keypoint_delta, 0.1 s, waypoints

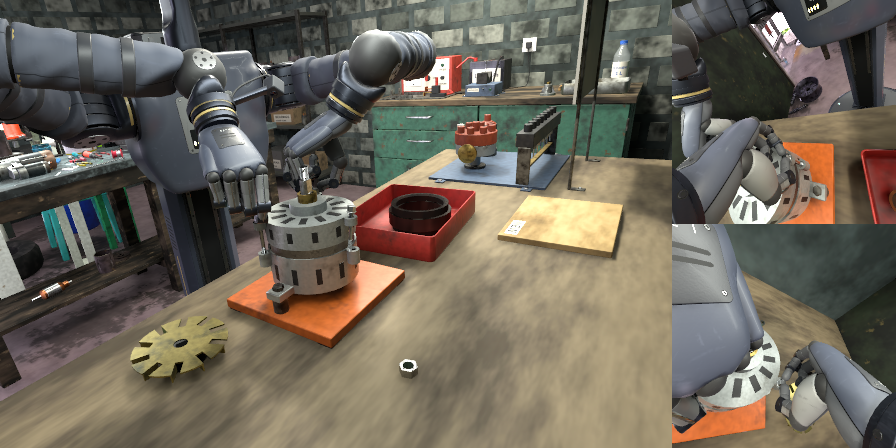R -129 204 541, 1 100 0, 47 0 -88, 0, tips 16 36 106, 19 56 108, 6 45 63, -10 42 56, -22 42 51. L -51 204 643, 0 100 0, 100 0 -3, 0, tips 20 -38 106, 18 -58 109, 7 -45 63, -10 -43 56, -22 -42 51. Camera 345, -3 37 93, 100 9 0

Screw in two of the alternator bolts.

R500501501504500502492500498t506524483i506477481m500500500r500500500l501499501 L500501503499500494501500507t501477482i506525480m500500500r500500500l501501501
